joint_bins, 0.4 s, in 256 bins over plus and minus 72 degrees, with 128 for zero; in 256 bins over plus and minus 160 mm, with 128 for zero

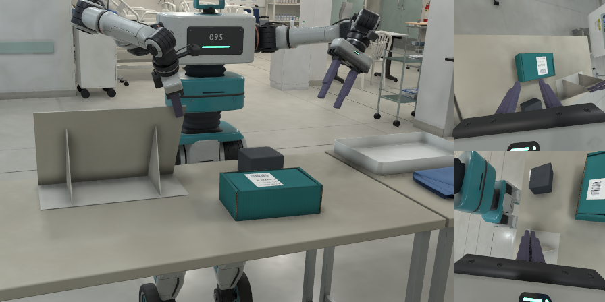R joints 113 42 -120 81 -39 94 -53, 415 -209 246, -47 32 -82, 87 -2 -50, 3. L joints 101 49 -89 79 -64 76 28, 572 203 296, 17 -50 -85, -7 -86 50, 50. Torso joints 393. Base. Camera 1914 -647 607, -89 35 -29, 36 93 3

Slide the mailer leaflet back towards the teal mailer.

127 118 131 129 132 121 136 0 128 128 128 128 128 128 128 100 128 128 128 128
